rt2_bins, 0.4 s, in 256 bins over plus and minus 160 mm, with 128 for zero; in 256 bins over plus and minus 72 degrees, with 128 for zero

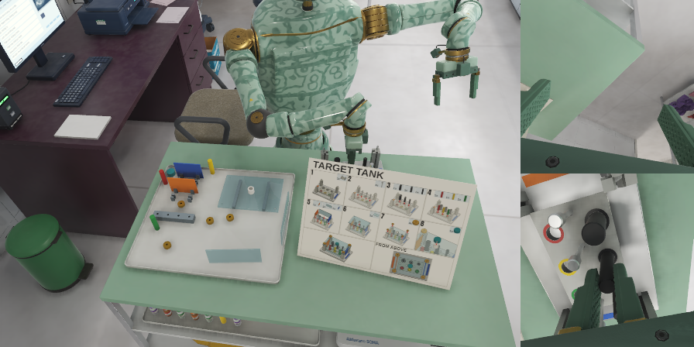R 456 37 86, 1 2 -100, -96 28 0, 15. L 428 378 231, 38 0 -92, 0 100 0, 110. Base. Camera 1342 -380 1056, -68 9 -73, 21 97 -8

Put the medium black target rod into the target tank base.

0 128 128 127 128 128 128 255 128 128 128 128 128 128 0 128 128 128
